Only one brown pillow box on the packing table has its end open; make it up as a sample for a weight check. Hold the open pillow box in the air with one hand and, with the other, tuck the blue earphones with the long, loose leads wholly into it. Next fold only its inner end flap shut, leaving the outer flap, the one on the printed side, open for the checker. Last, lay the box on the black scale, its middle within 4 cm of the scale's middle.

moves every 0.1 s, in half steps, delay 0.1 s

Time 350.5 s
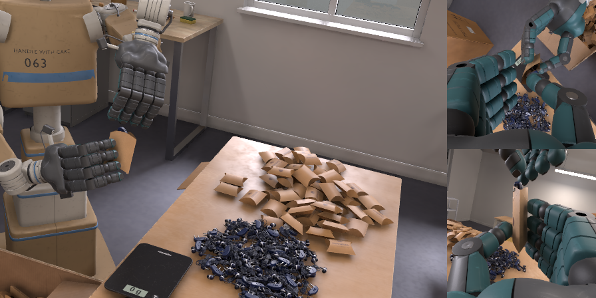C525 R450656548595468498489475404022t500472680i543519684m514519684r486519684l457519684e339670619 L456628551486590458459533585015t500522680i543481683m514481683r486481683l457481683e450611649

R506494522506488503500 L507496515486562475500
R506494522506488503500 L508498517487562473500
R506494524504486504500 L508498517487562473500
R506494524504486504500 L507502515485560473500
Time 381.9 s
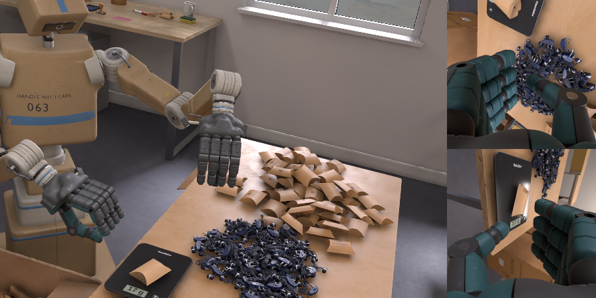C525 R445703542580556479554417486041t500465681i543531684m514531684r486531684l457531684e343704612 L516678575500587450499550587015t500522680i543481684m514481684r486481684l457481684e485667671

Li500501500
Li500501500
Li500501500
Li500501500
Li500501500
Li500501500
Li500501500
Li500501500
Li500501500
Li500501500
Li500501500
Li500501500
Li500501500
Li500501500
Li500501500
Li500501500
Li500501500
Li500501500
Li500501500
Li500501500
Li500501500
Li500501500
Li500501500
Li500501500
Li500501500
Li500501500
done
